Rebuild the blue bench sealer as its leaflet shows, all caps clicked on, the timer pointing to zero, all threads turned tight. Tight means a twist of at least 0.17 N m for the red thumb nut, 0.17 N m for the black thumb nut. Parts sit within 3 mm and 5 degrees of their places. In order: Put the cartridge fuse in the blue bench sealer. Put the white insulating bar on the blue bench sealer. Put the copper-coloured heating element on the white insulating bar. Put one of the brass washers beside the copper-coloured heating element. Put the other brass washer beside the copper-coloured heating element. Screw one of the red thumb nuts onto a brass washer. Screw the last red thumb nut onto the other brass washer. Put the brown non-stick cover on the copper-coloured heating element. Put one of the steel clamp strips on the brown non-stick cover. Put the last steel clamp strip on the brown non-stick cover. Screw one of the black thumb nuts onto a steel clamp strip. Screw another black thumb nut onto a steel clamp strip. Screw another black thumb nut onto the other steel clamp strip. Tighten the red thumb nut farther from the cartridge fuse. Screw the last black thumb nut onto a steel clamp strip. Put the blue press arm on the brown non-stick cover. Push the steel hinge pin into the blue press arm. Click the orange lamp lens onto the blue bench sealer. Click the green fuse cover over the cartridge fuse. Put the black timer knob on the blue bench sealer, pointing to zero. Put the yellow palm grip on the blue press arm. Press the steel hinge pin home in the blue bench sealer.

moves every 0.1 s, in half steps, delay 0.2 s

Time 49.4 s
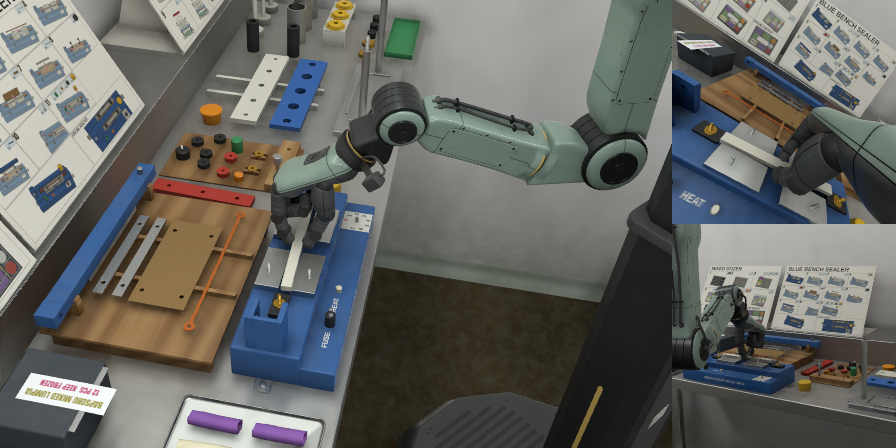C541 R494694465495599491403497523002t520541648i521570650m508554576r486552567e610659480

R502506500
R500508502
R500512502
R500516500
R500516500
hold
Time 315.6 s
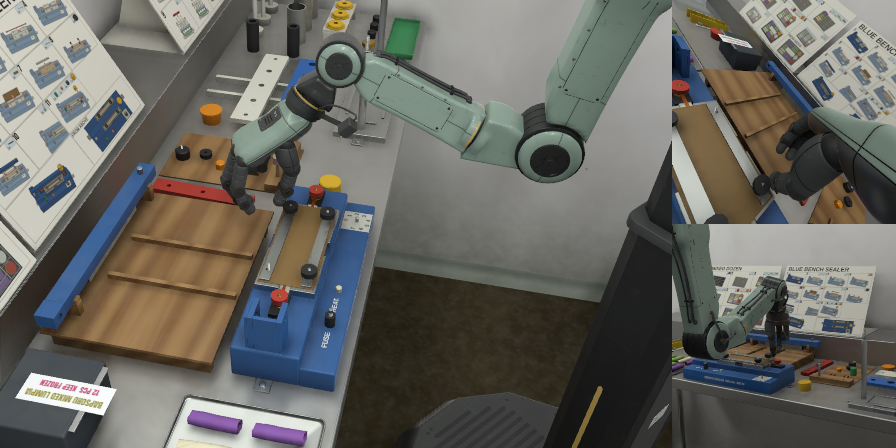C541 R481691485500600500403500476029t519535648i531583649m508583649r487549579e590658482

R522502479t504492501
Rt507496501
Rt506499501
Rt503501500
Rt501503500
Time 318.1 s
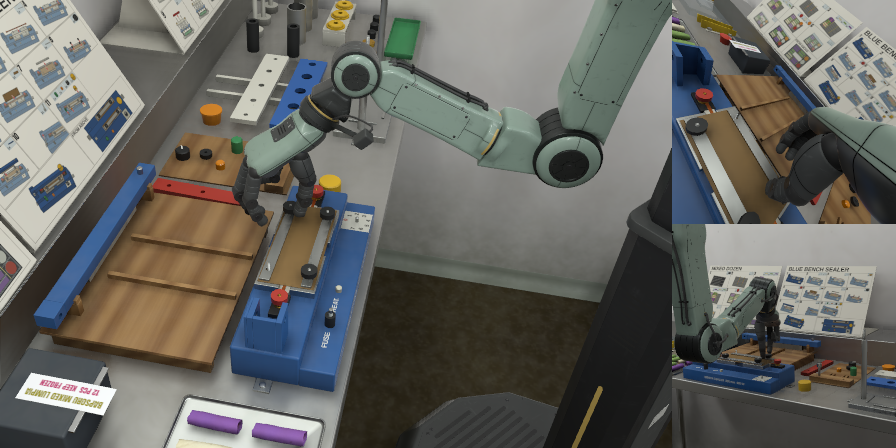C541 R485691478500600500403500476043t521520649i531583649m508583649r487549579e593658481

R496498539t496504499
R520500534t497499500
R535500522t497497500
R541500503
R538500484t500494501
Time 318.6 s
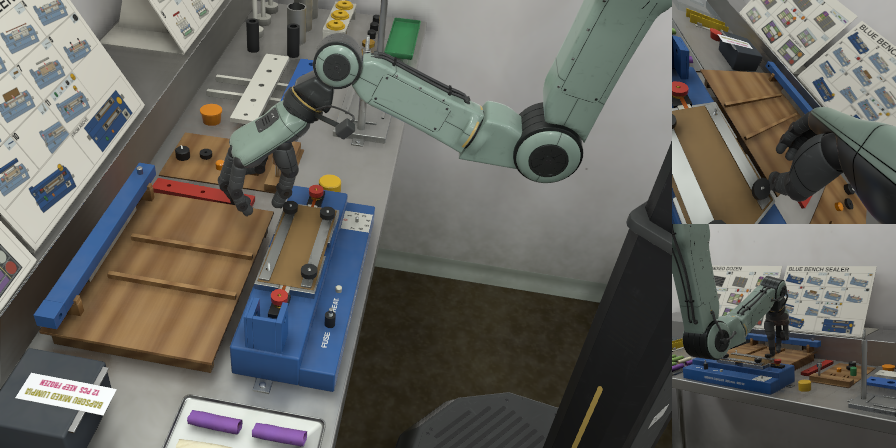C541 R479691484500600500403500476032t522532648i531583649m508583649r487549579e589658482

R527502469t502493501
R510502461t506495501
R488500461t507499501
R471500471t506503500
R462500486t504506500
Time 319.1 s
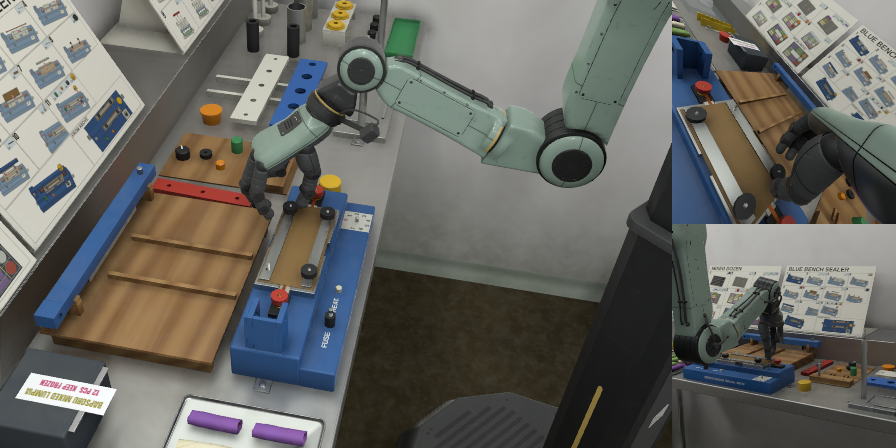C541 R487691481500600500403500476040t516524649i531583649m508583649r487549579e596659481

R460498503t501509499
R466498516t498510499
R475500529t495511499
R492500537t492506499
R512500535t495502500
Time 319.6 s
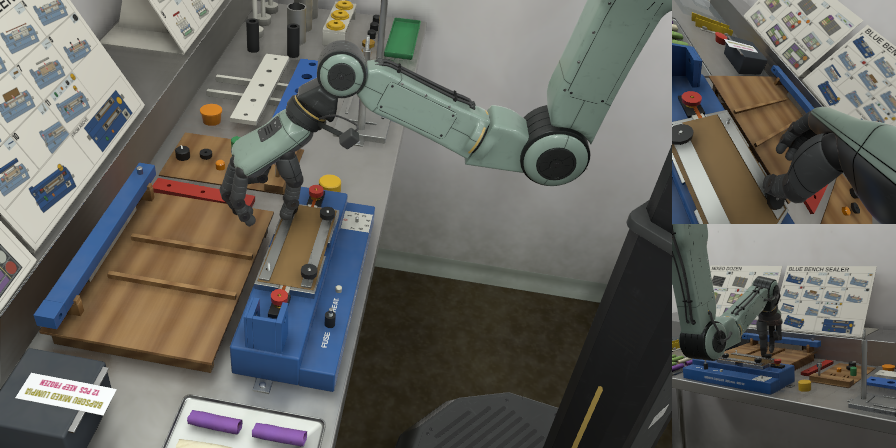C541 R479691478501600500403501476036t527528649i531583649m508583649r487549579e589658481

R527498523t498498500
R535498508t500496500
R534500496
R530502482t502494501
R521502469t504491502
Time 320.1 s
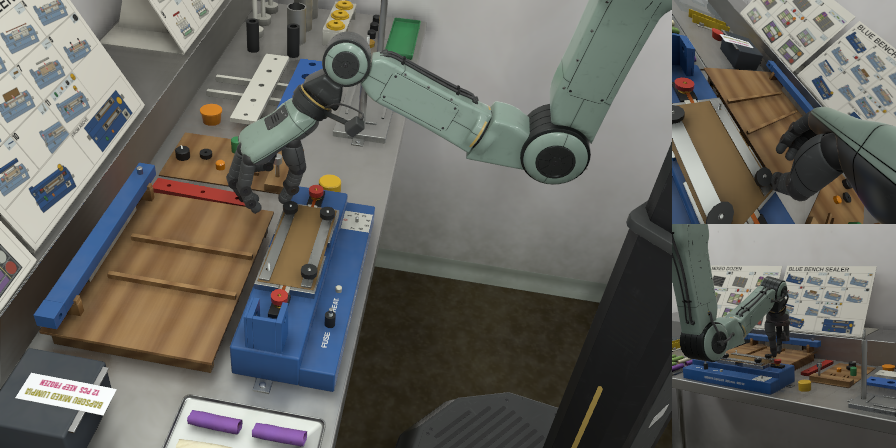C541 R483691486500600500403500476030t518534648i531583649m508583649r487549579e592658482

R510502461t508489503
R497504458t512489503
R482506462
R471508471t519497502
R466512488t522503502
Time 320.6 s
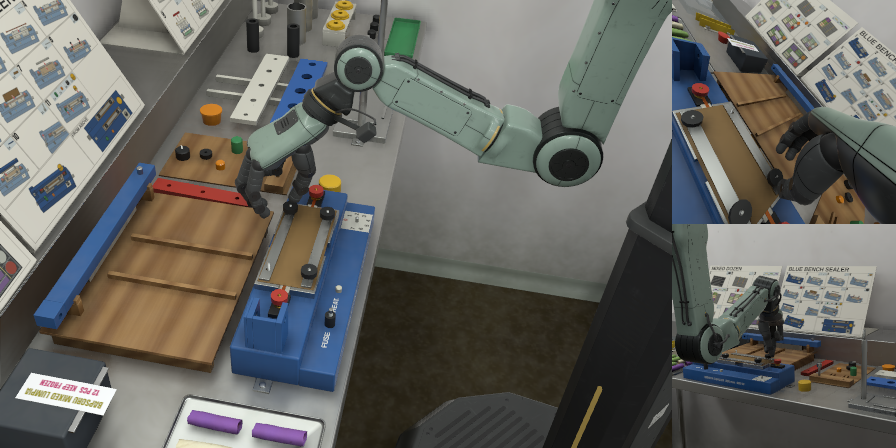C541 R485690481499600501403500475037t504527647i531583649m508583649r487549579e595658481

R468514506t526510501
R476512521t527518500
R491514525t523525499
R505514524t517530497
R508514515t511532496
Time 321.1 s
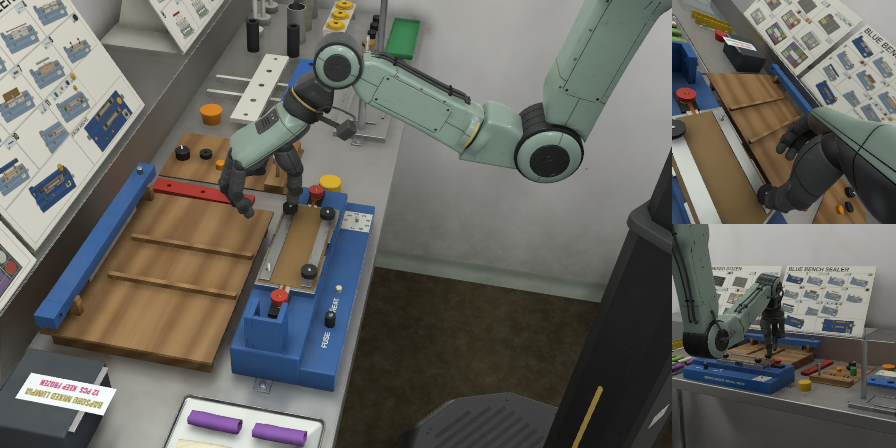C541 R479689481502600501403502475056t516508649i531583649m508583649r487549579e587657482

R503514506t505530495
Rt502529495
Rt500528495
Rt499528494
R489510495t491510498i500501500
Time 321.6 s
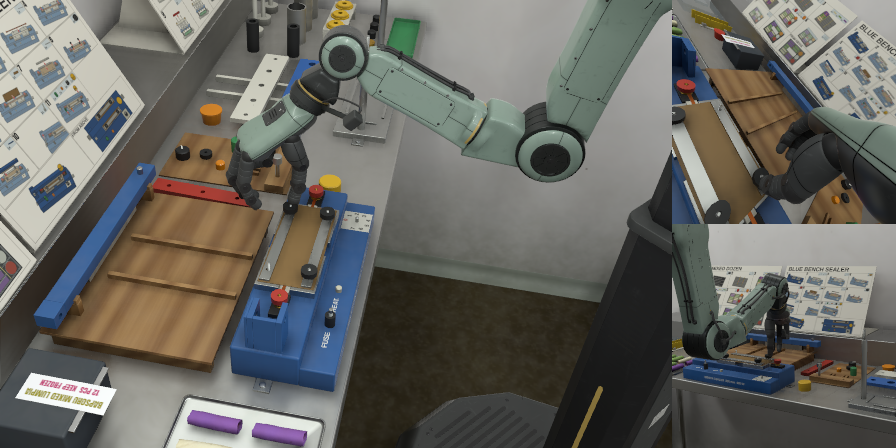C541 R482689486502600500403502475042t531522649i531583649m508583649r487549579e588658483

R493500495t490510498i499499500m500499500
R503494494t491514497i499496499m500496499r500500497
R521496494t495519496i499494499m500494498
R533498492r500500496
R537500490m500497499r500500497
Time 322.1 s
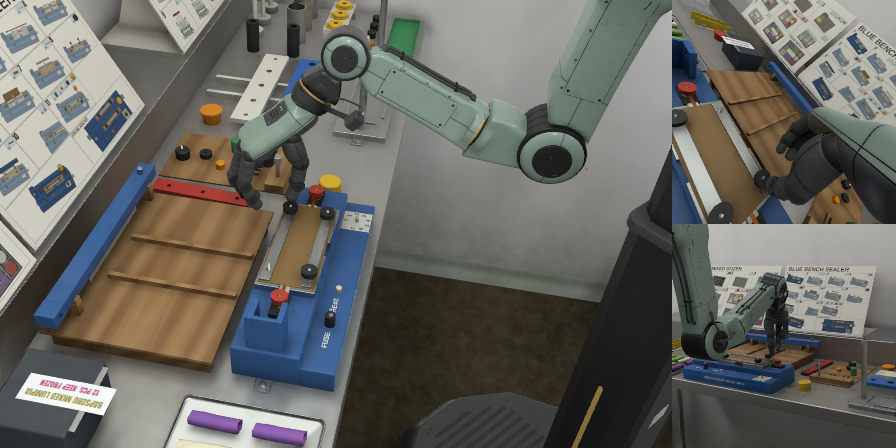C541 R483689485502600500403502475037t521526649i530582649m508582649r487549579e590658482

R527506491t502503499m500499500r500500497
R511514495t500490503i501504501m500505502r500499505
R500514498
Rt499491503i501504501r500500505
R498500500500486500500
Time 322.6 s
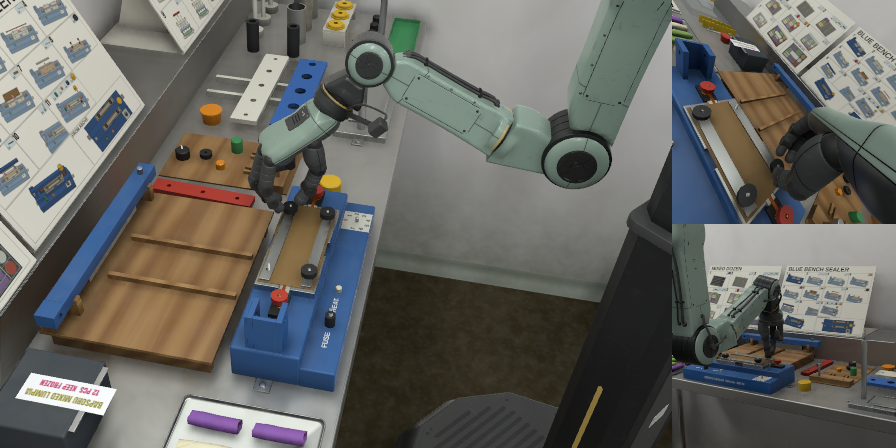C541 R490690483500600500403500476020t520539646i530578649m508578648r487549575e599659481

R500498498500458500500t500499500
R500500500500438500500
R498502500500428500500
R500500500500422500500
R500498500498418498500
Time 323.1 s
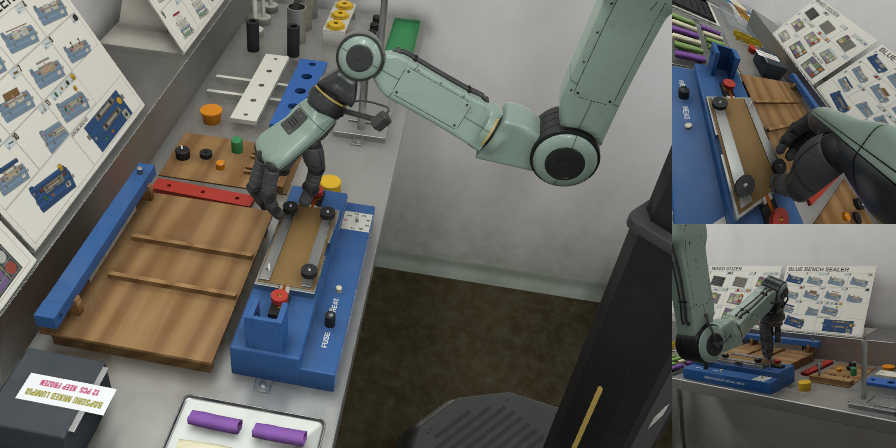C541 R490691483500600500410500456033t519530649i531582650m508582649r487548580e593658482

R500500500498426498500
R500502500500456498500
R500504500
hold
hold
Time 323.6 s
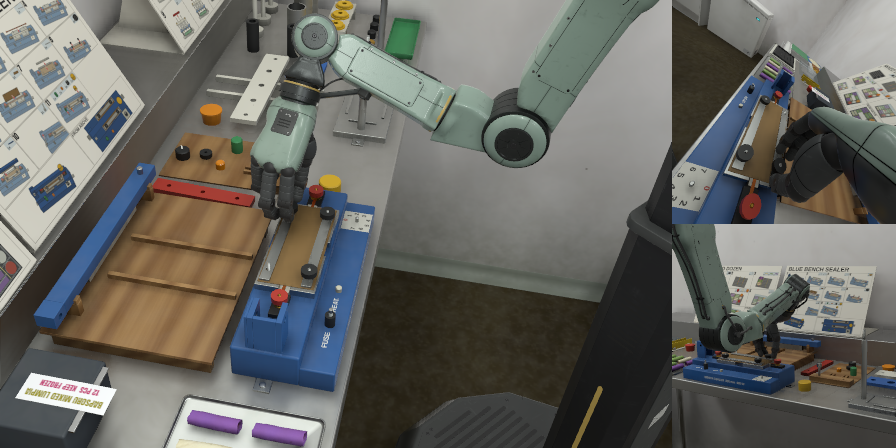C541 R490691483500600500460500408033t519530648i531582650m508582649r487548580e577655488

hold
hold
Rt500502500i500499500m500499500
Rt500505500i500496500m500496500
hold
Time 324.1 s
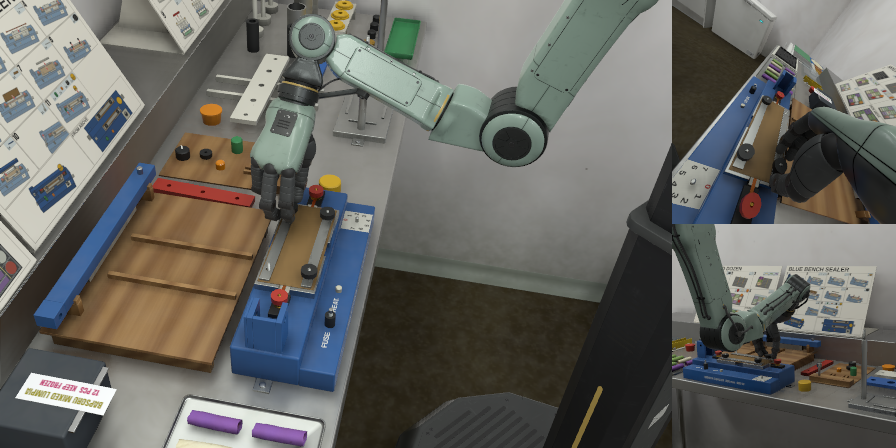C541 R490691483500600500461500408033t519530648i531582650m508582649r487548580e576655488

Rt500504500i500496500m500496500
Rt500501500i500496500m500496500
Rt500499500i500496500m500496500
Ri500496500m500496500
Ri500496500m500496500
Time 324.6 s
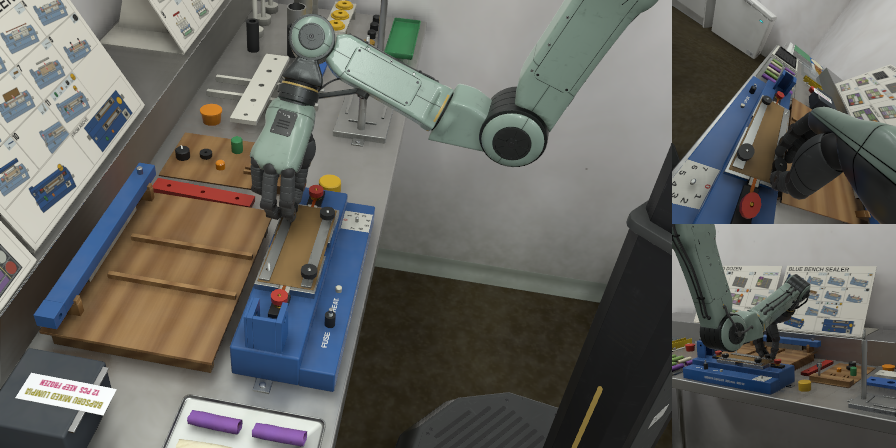C541 R490691483500600500461500408024t520534649i531577650m508577649r487548580e576655488

Ri500496500m500496500
Ri500495500m500496500
Ri500501500m500496500
Rt501508499i499497499m500498499
Rt502519495i498492497m500494496r500500497
Rt502526492i498488496m499490495r500500496
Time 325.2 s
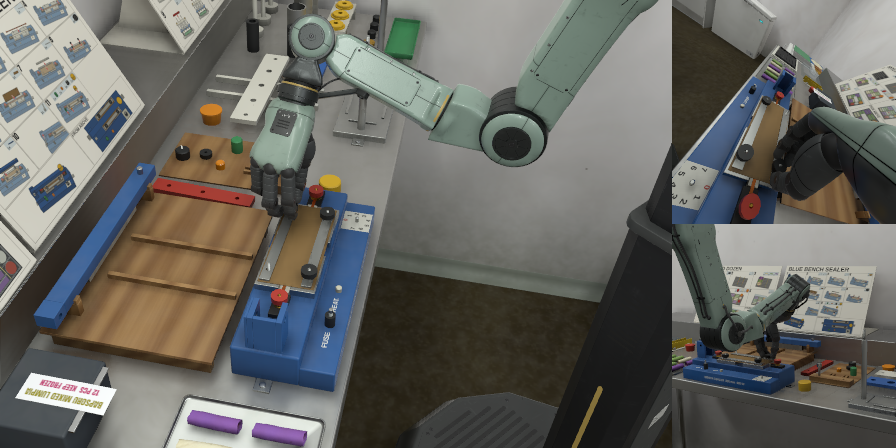C541 R490691483500600500461500408019t519533649i531572650m508570650r487548580e576655488

R500500502500508500500t502519494i498490497m499491496
R500500500500540500500t502519494i498489496m499490496r500500496
R500500500500572502500
R500500500500582502500t504522493i498489496m500489495r500500497
R498500500500578502500t506522493r500501497
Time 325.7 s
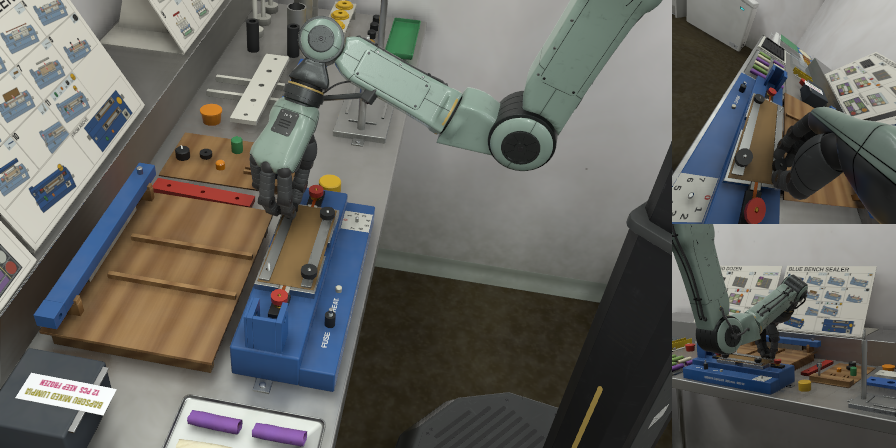C541 R490691483501600500442500418015t517536648i531570650m507570649r487549574e580656487

R496500502502572500500t508522493r500501497
R496498502502568500500t510524493i497490497m499487495r500501497
R498498502500566502500t511527491i497489496m499486494r500501497
R498498502500564502500
R498500504502562502500t512527491m499486493r499501498
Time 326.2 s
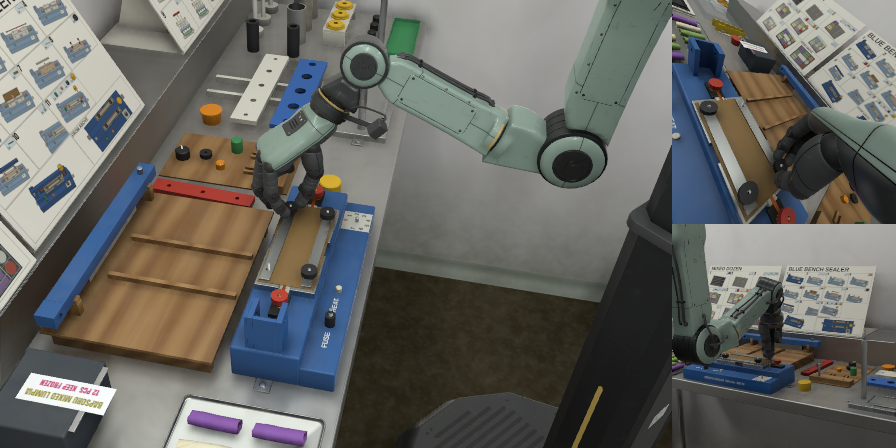C541 R490691483501600500403501475013t514537648i531568649m508570650r487550570e597659481

R498500504502560500500r499502499
R498500504500560500500t513527491
R498500504500562500500
R498500504502564500500t515528490
R499500506502568498500
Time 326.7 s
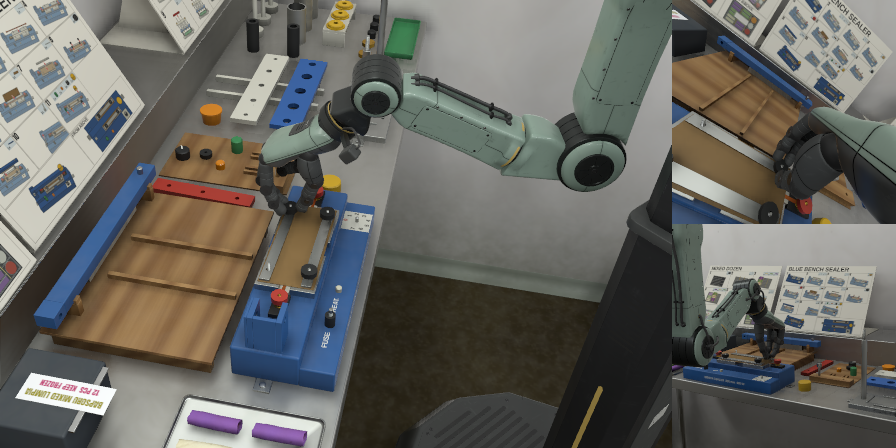C541 R490691483500600499405500532012t513538648i531567649m508571650r486552567e602659480

R501500506500572498500t517528490m499485492
R501500506500578498500
R503500506500582498500t521528490m498483492
R500498500500560498500t522528490i497489496m498487494
R496498498502526498500i497487495m499491496
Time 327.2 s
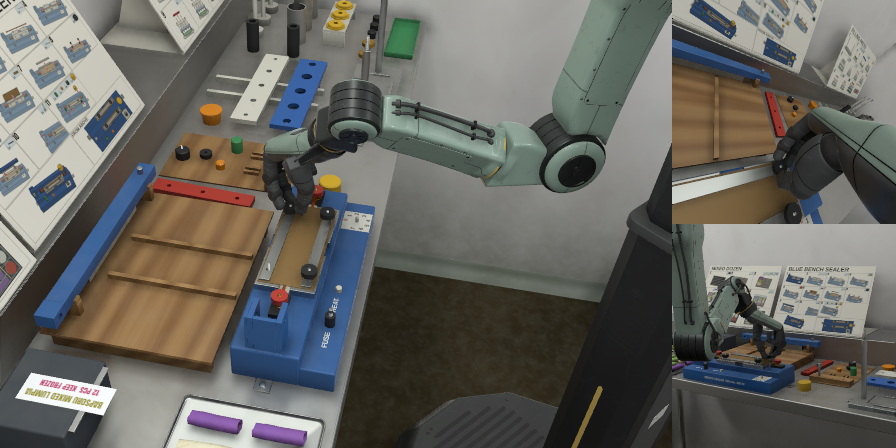C541 R490691484499600500446500584010t510538647i531568649m508567648r486552567e593658478

Rt524528490m500492496
hold
Ri496486494
hold
hold
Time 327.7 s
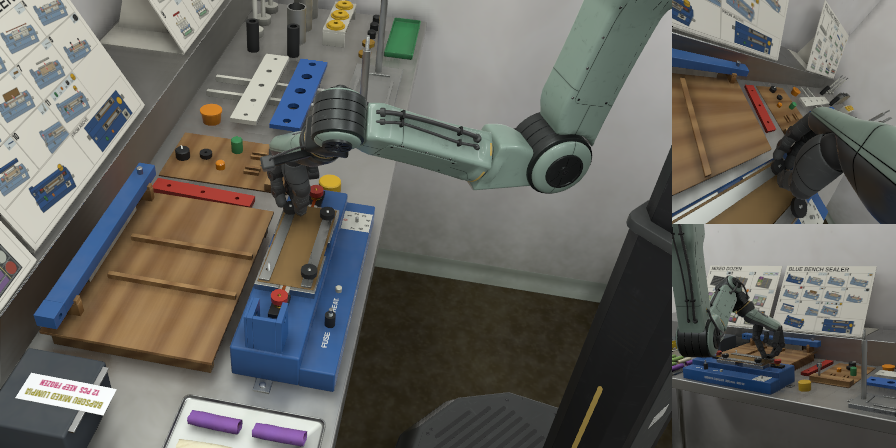C541 R490691484499600501462499592009t510539647i532569649m507566648r486552567e587657476

hold
hold
hold
Ri497484494
hold
hold
Ri495484493m500493497
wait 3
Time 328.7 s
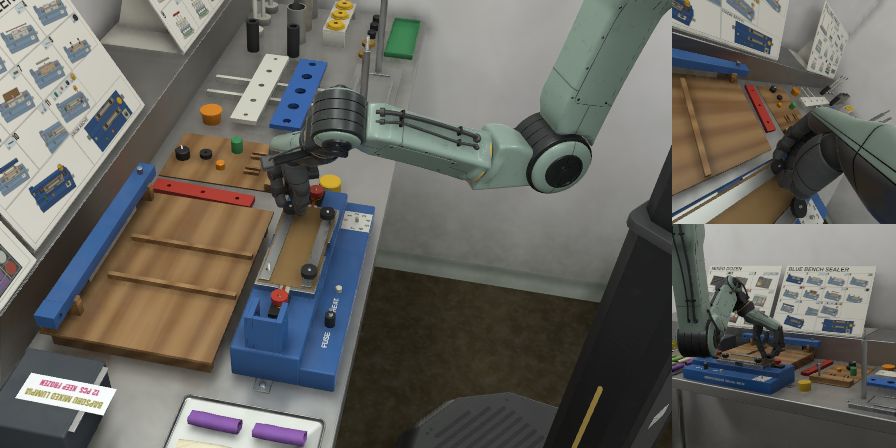C541 R490691484499600501462499592009t510539647i531569650m507566648r486552567e587657476

hold
R496500496498502498500
hold
hold
Rm500497498
Ri498482492m500499499
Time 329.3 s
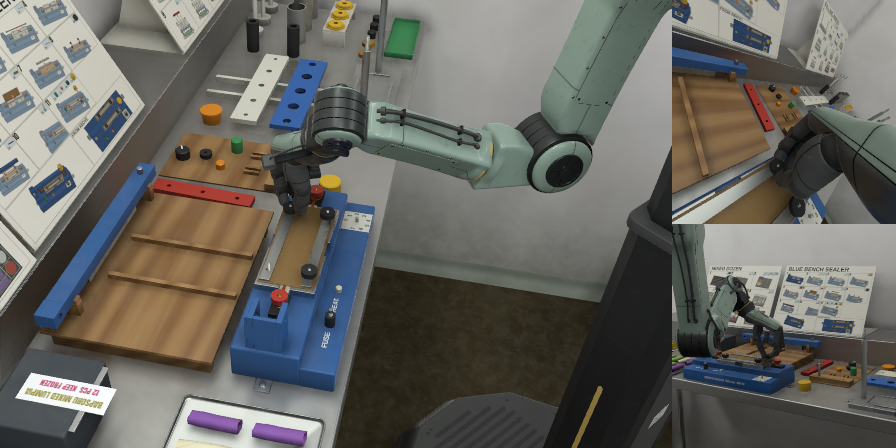C541 R491691484500600500462499593008t513539647i529570650m507562646r486552567e587657476

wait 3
Rt513521493i497485494m500499500
Rt506507498i499495498
Rt500499500i500501500m500501500
hold
Rt502499500i500501500m500502500
Ri500501500
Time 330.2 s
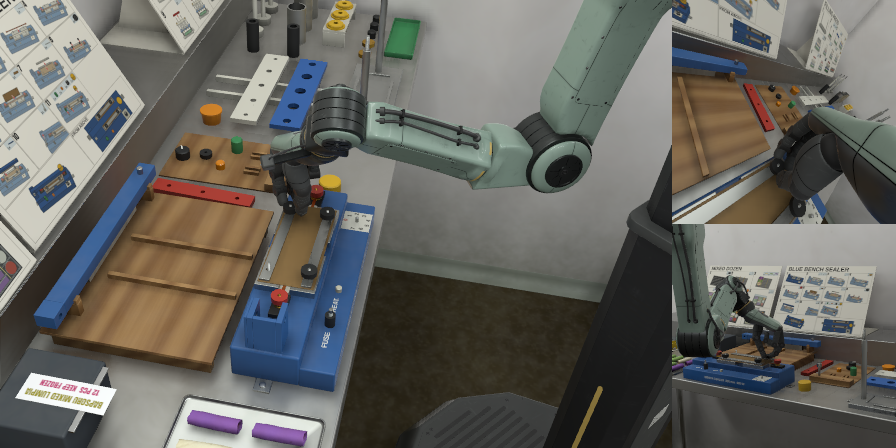C541 R491691484500600501463499593009t511538647i531571650m507563646r486552567e587657476

Rt503498500i500503500m500504500
Rt506494501i500506500m501512502r500498503
Rt509491501i500509500m501518502r501497507
Rt510492501m501519503r501497508
Rt504498501m500508502r500498508
R502500500t500502500m500501501
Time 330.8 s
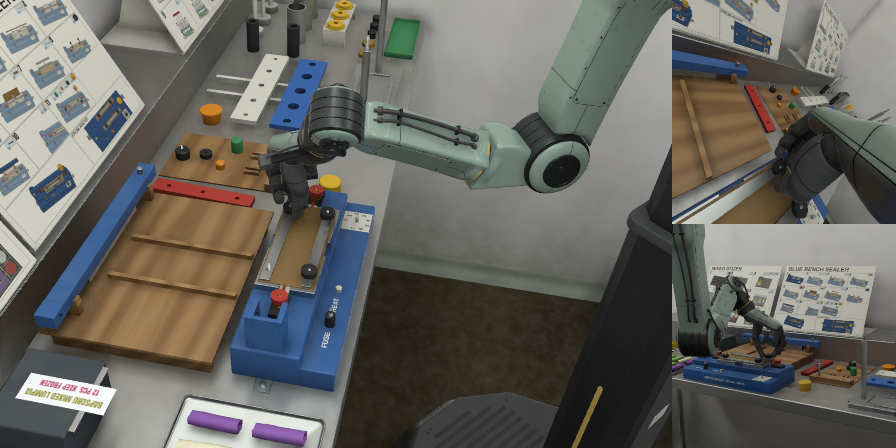C541 R490691484499600500463500593026t516531648i531578650m508575648r486550571e586657475

Rt499503500r500500503
Rr500500502
hold
hold
hold
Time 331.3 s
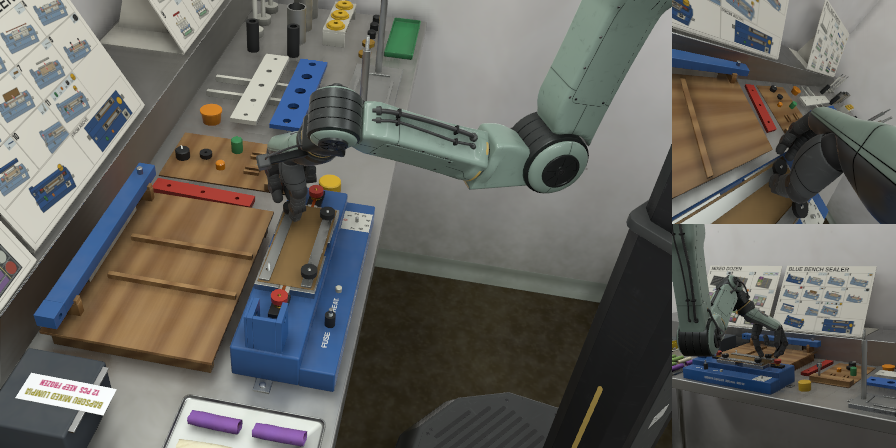C541 R490691483500600500463500593033t520530648i531582650m508582649r486548579e586657475

R500488500
R500476500500498500500
R502476502500486500500
R505486506500474500500
R507494509500468500500
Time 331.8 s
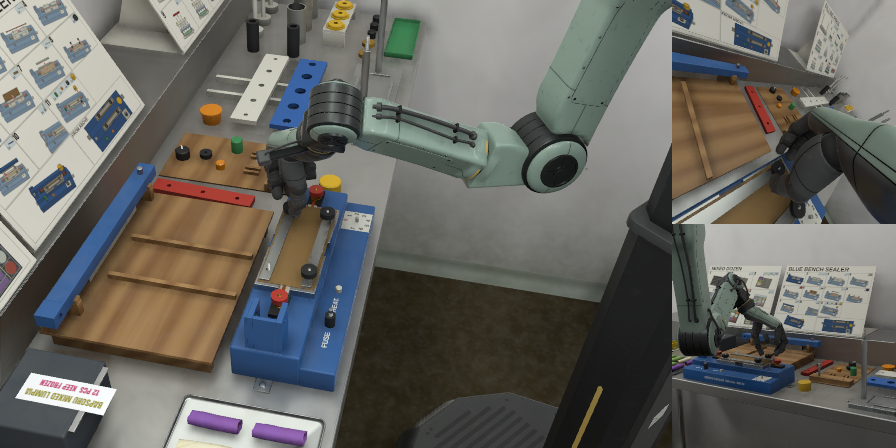C541 R490689483500600500462500593033t520530648i531582650m508582649r486548580e585657475

R509496511500466500500
R509498511500466500500
R509500509500466502500
R507502509500466502500
R509502511500466500500
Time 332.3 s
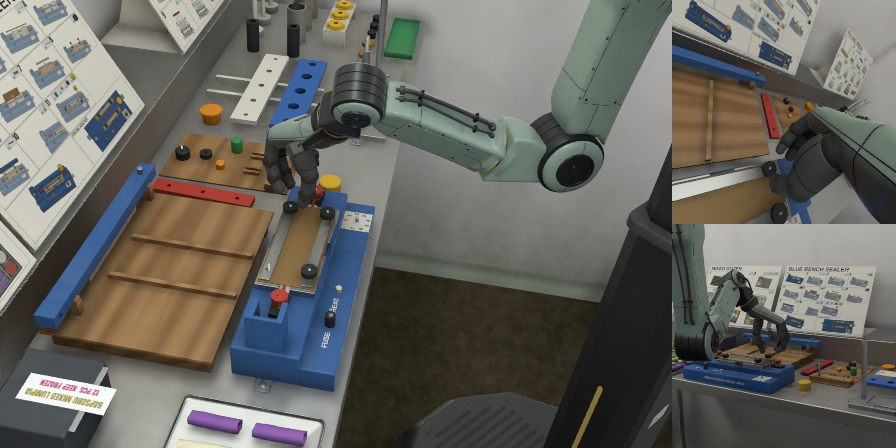C541 R492686486501600500437500577033t520530648i531582650m508582649r486548580e594658478

R509502511500468500500
R509502511500468502500
R509502509500466500500
R509502509500466500500
R507504509498468500500
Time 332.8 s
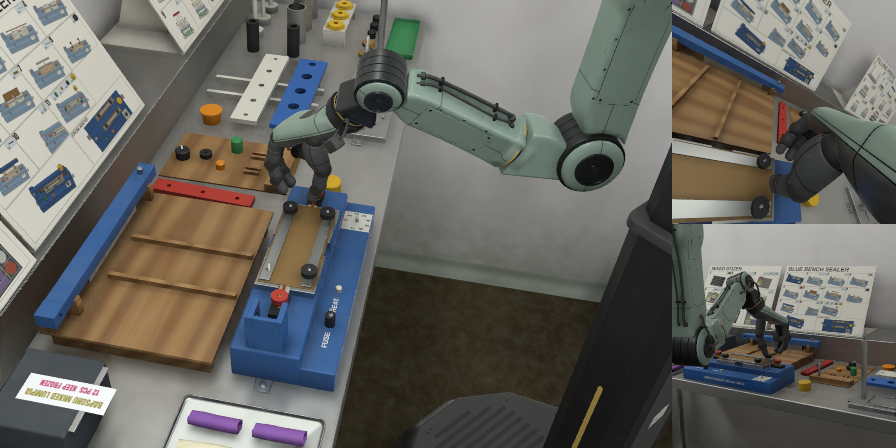C541 R494687488500600500415500553033t520530648i531582650m508582649r486548580e603659479

R507504511498468500500
R507502511500466502500
R509502511500466502500
R509502509500466500500
R509504509500466500500
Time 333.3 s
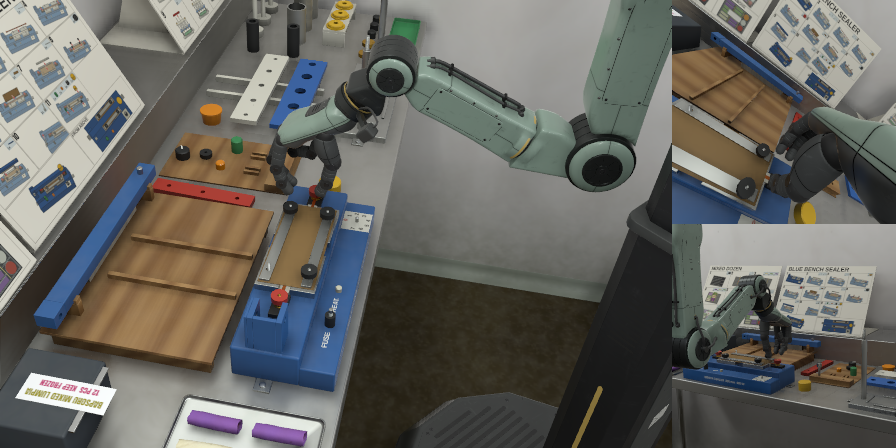C541 R496688491500600500403500526033t520530648i531582650m508582649r486548580e607659479

R509504511500468500500
R509504511500468498500
R507502509500466500500
R507502509500468500500
R505506507500476500500
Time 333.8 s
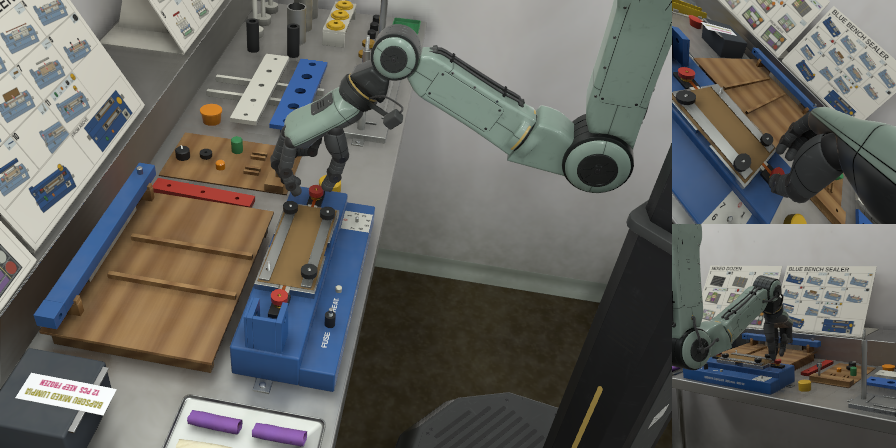C541 R498689493500600500400500494033t520530648i531582650m508582649r486548580e606659479

R505512506500486498500
R502516502500494498500
R500516500
R500510500
hold
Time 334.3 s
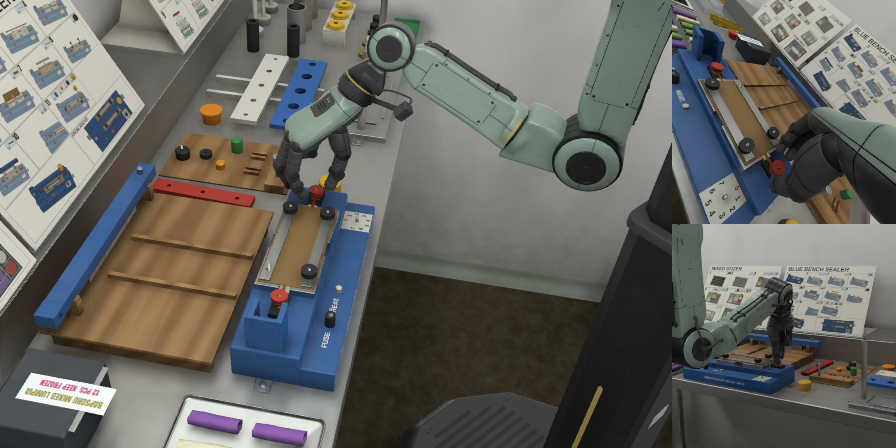C541 R500691495500600500404500471033t520530648i531582650m508582649r486548580e604659480

hold
Rt500501500i500499500m500499500
Rt500504500i500495500m500496500
hold
Rt500504500i500495500m500496500
Rt500499500i500495500m500496500
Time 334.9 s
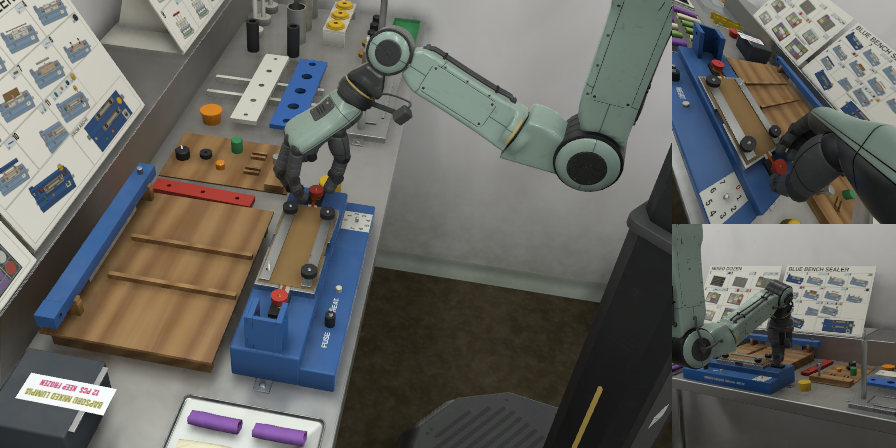C541 R500692495500600500404500471028t520532648i531579650m508580649r486548580e604659479

Ri500495500m500496500
Ri500495500m500496500
Ri500495500m500496500
Ri500495500m500496500
Ri500495500m500496500
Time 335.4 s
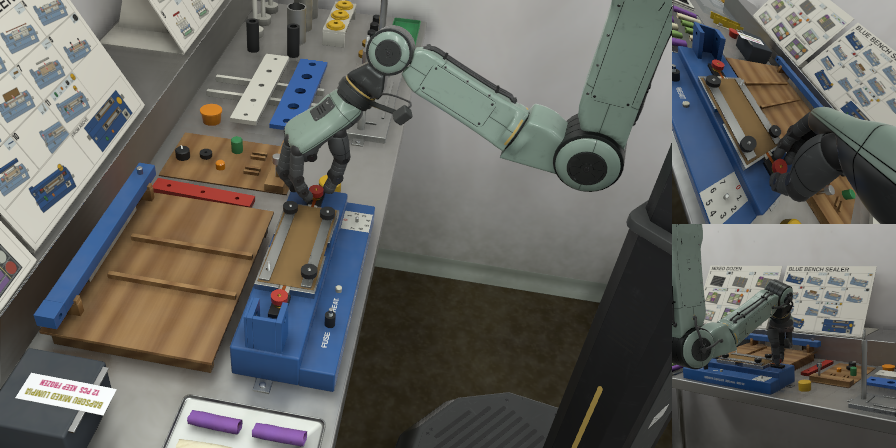C541 R500692495500600500404500471022t520532648i531571650m508574649r486548580e604659479

Ri500499500m500496500
Rt500501500i499498499m500501500
Rt501510498i499494498m500497498r500500499
Rt501520495i498490496m499493496r500500496
R502500500500504500500t501520494i498489496m499491496
R500500500500526500500t501519495i497489496r500500496
R500500500500550500500t502520494i497488495m500491496r500500497
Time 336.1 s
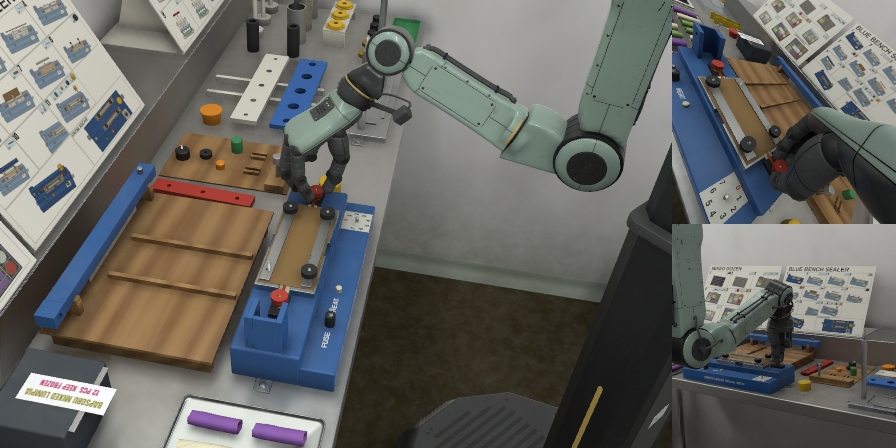C541 R500692495500600500404500471016t520534648i531568650m508570649r486548578e604659479

R500498502500558500500t503523493i497487495m500490496r500500497
R500500502500558502500t506525492i497486495m500488495r500501497
R500500502502558502500t508526492m499487494r500501497
R500500504502558500500t510526492r500501497
R500500504500560500500t513526492r500501497
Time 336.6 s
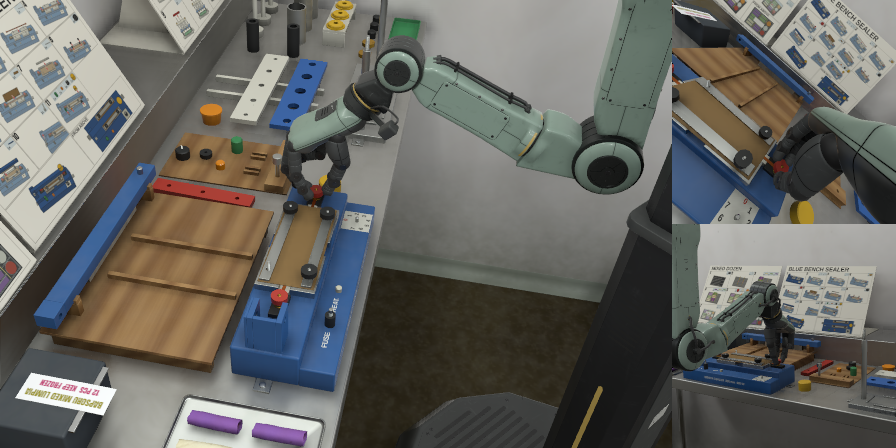C541 R500693495500600499401500513013t514536647i531565649m508570649r486548573e611659478

R501500506500560500500
R503500506500564498500t518525492i498491496m499485493r500501498
R503498508502564498500t521526492r500502498
R503498506502544498500t522525492m499483492
R505498506500520498500
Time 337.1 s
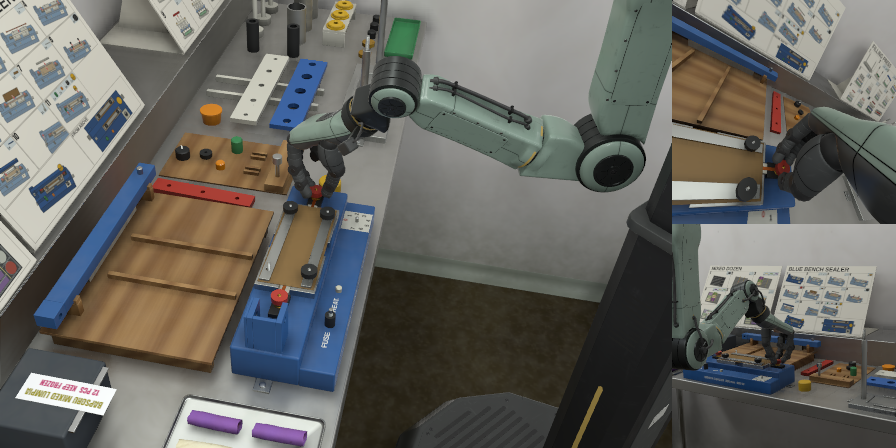C541 R499693495499600499423500564011t508537647i530562649m508572650r486550569e609659480

Rt524526491i497492496
hold
Rt525526491i497491496m498482491
hold
R503498506
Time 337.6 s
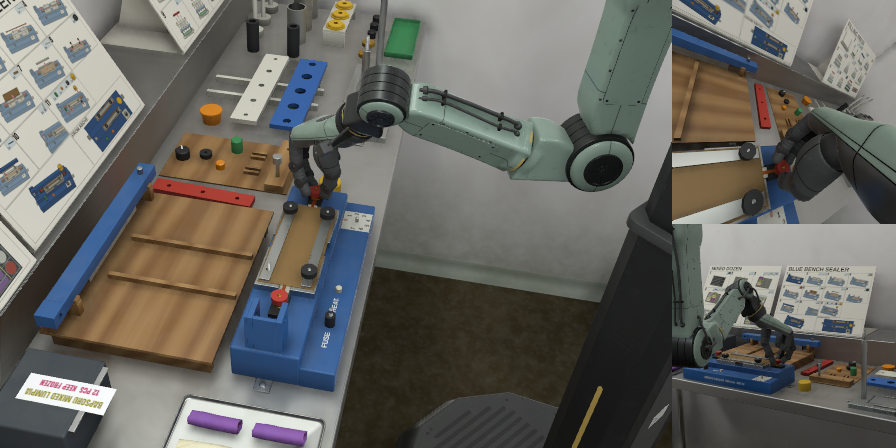C541 R499693495499600500436500577011t508537647i531562649m508572650r486552567e605659480

hold
Rt510527490i497488495m500479491
Rt492518494i497490496m500482492
Rm500485494
Rt491518494i497489496
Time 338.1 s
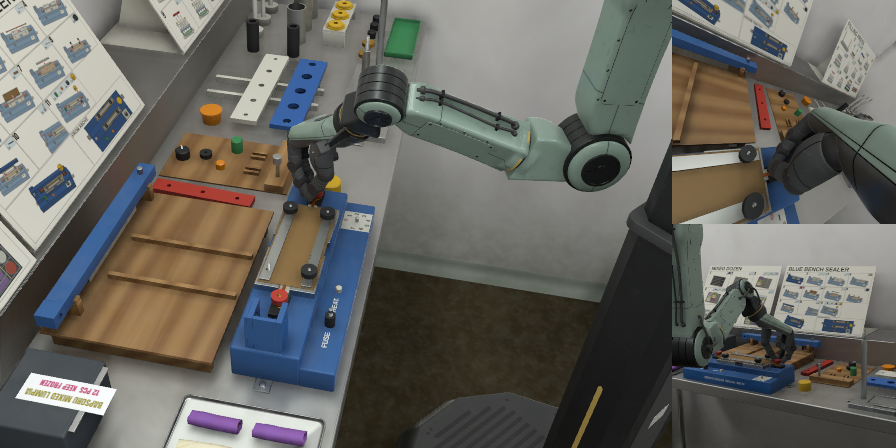C541 R499693496499600500437500577000t532547645i530561648m507569649r486552567e605659480

Rt492519493i498488496m500484493
Ri498487495m500483492
Rt493520492i497487495m500482492
Rt493521492
Ri496487495
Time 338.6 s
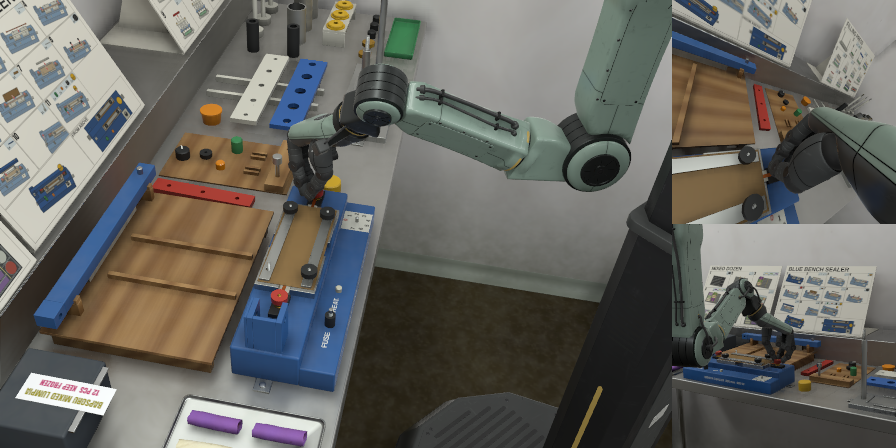C541 R498692495499600500437500578000t531546646i531560649m507569651r486552567e604659480

Rt493522491m499482491
Ri496486494m499481491
hold
Rt492523491
Ri497485494
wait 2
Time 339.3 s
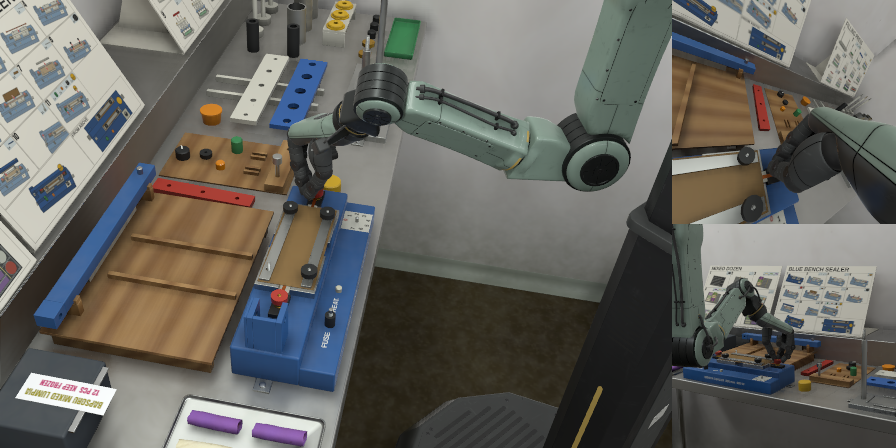C541 R498692496499600500437499578000t531546647i529560650m510568651r486552567e604659480

Rt492525490m496480491
Rt495524490m496481491
Rt495518493i497492496m497486493r500499502
Rt493501499i499507500m500502498r500497507
Rt490487501i499521500m500511499r500498507
